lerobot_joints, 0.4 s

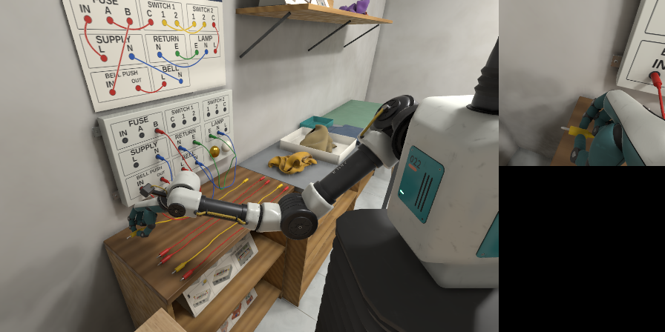R joints 39 -4 69 -7 -56 51, 703 -191 883, 35 41 -84, 79 -61 3, 1, tips 18 34 107, 19 56 108, 7 44 66, -10 41 59, -21 40 53. Torso joints 339. Base. Camera 365 359 1404, 1 -88 -47, -100 -1 0
{"j1.pos": 39.1, "j2.pos": -3.5, "j3.pos": 68.7, "j4.pos": -7.3, "j5.pos": -56.4, "j6.pos": 50.6, "grip.pos": 1, "thumb_x.pos": 18.1, "thumb_y.pos": 33.8, "thumb_z.pos": 106.5, "index_x.pos": 19.1, "index_y.pos": 56.3, "index_z.pos": 108.4, "middle_x.pos": 6.6, "middle_y.pos": 43.7, "middle_z.pos": 65.6, "ring_x.pos": -10.0, "ring_y.pos": 40.6, "ring_z.pos": 58.7, "little_x.pos": -21.0, "little_y.pos": 40.0, "little_z.pos": 53.3, "t1.pos": 338.6, "forward.pos": 0.0, "left.pos": 0.0, "turn_left.pos": 0.0}

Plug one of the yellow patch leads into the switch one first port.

{"j1.pos": 39.8, "j2.pos": -5.0, "j3.pos": 89.7, "j4.pos": -16.9, "j5.pos": -78.5, "j6.pos": 55.3, "grip.pos": 0, "thumb_x.pos": 18.0, "thumb_y.pos": 38.8, "thumb_z.pos": 104.5, "index_x.pos": 19.1, "index_y.pos": 51.4, "index_z.pos": 105.4, "middle_x.pos": 6.6, "middle_y.pos": 44.2, "middle_z.pos": 64.9, "ring_x.pos": -10.2, "ring_y.pos": 42.6, "ring_z.pos": 56.8, "little_x.pos": -21.1, "little_y.pos": 41.2, "little_z.pos": 52.3, "t1.pos": 338.6, "forward.pos": 0.1, "left.pos": -0.1, "turn_left.pos": 0.0}
